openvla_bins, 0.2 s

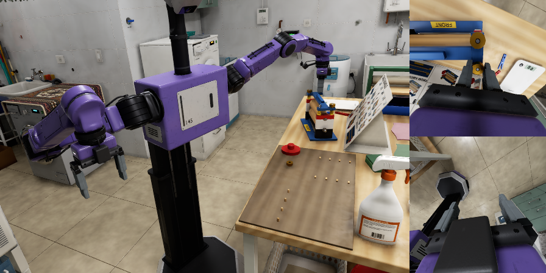R -258 120 735, 8 91 42, -72 34 -60, 94. L 636 -260 1572, 9 91 41, 31 -42 85, 26. Base. Camera 661, -9 -91 -42

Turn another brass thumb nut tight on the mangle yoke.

128 128 128 128 128 128 255 128 128 128 136 206 163 44 128 128 128
